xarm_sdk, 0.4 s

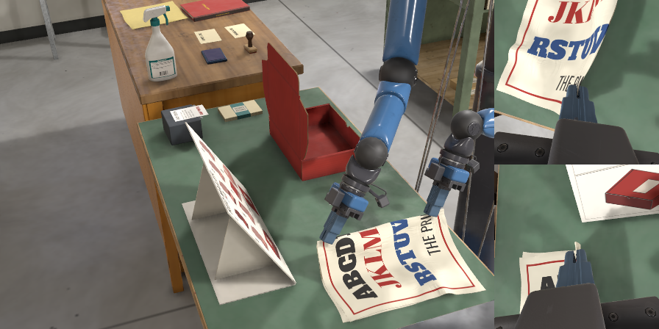R 627 -63 111, 60 -9 -80, -36 -92 -17, 2. L 383 69 110, 50 -3 -87, -39 -90 -20, 2. Base. Camera 1544 645 1094, -57 -60 -55, -70 72 -6
right.set_servo_cartesian([627.4, -62.6, 111.4, -168.0, -35.5, -28.4])
right.set_gripper_position(18)
left.set_servo_cartesian([382.5, 68.6, 110.0, -167.2, -27.3, -29.3])
left.set_gripper_position(17)
base.move(0.0, 0.0, 0.0)

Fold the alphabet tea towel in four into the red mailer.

right.set_servo_cartesian([594.6, -124.1, 45.9, -163.7, -33.7, -28.2])
right.set_gripper_position(361)
left.set_servo_cartesian([349.6, 7.2, 45.1, -163.6, -20.4, -28.4])
left.set_gripper_position(361)
base.move(-0.2, -0.2, 0.0)
